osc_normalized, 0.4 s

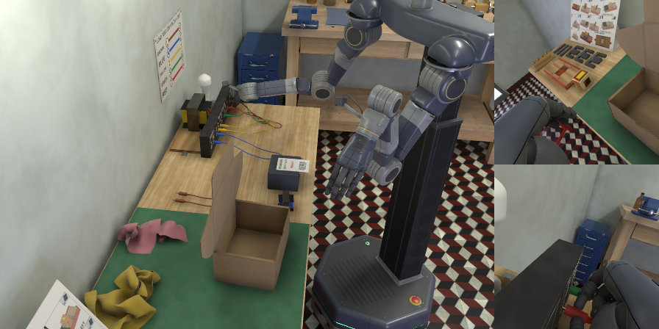R 390 -706 31, 24 -42 -87, -48 -83 27, 1, tips 16 35 105, 19 56 109, 7 45 63, -10 42 57, -22 41 51. L 448 302 306, 13 -17 -98, -78 -63 0, 96, tips 15 12 123, 21 -106 124, 4 -106 125, -13 -107 122, -28 -104 102. Base. Camera 1039 1192 1089, -29 -77 -57, -93 36 -1

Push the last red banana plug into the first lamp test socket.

[-0.008, 0.001, -0.002, 0.000, 0.000, 0.000, 0.85, -0.001, -0.026, 0.007, -0.001, 0.036, -0.004, 0.000, 0.000, 0.000, 0.001, -0.007, 0.001, 0.000, 0.000, 0.000, 0.000, 0.000, 0.000, 0.000, 0.000, 0.000, -1.00, 0.000, 0.000, 0.000, 0.000, 0.000, 0.000, 0.000, 0.000, 0.000, 0.000, 0.000, 0.000, 0.000, 0.000, 0.000, 0.000, 0.000, 0.000]
